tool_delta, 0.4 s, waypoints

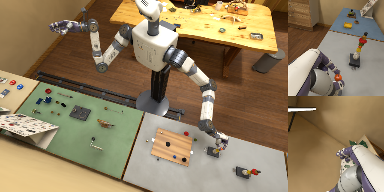R -552 563 792, -59 -11 -80, -80 -2 60, 96, tips 15 -12 123, 21 106 124, 4 106 125, -13 107 122, -28 104 102. L 508 1038 170, 14 73 -67, -98 1 -20, 6, tips 16 -31 124, 16 -60 126, 7 -44 68, -10 -42 59, -22 -40 54. Base. Camera 1186, -2 87 49, 100 2 0

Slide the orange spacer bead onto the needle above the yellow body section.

R500500500 L474501528500500500494t500496499i500505498m500500499r500500499l501499499 B500500500
